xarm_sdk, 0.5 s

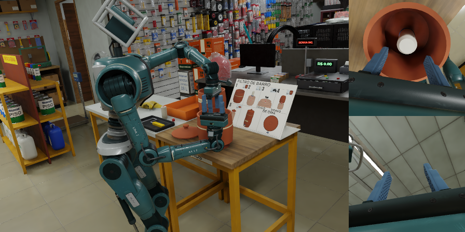R 420 -170 333, -1 1 100, 85 -53 1, 66. L 456 93 205, 0 0 -100, -53 -85 0, 72. Base. Camera 288 -1309 643, -3 95 -31, 99 -1 -11
right.set_servo_cartesian([420.2, -170.0, 333.2, 0.6, -0.2, -122.0])
right.set_gripper_position(509)
left.set_servo_cartesian([456.4, 92.9, 204.8, 180.0, -0.2, -32.2])
left.set_gripper_position(560)
base.move(0.0, 0.0, 0.0)

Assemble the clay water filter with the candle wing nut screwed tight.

right.set_servo_cartesian([420.4, -170.0, 333.1, 0.6, -0.2, -122.0])
left.set_servo_cartesian([456.8, 91.9, 126.7, 179.9, -0.1, -10.1])
left.set_gripper_position(576)
base.move(-0.1, 0.0, 0.0)
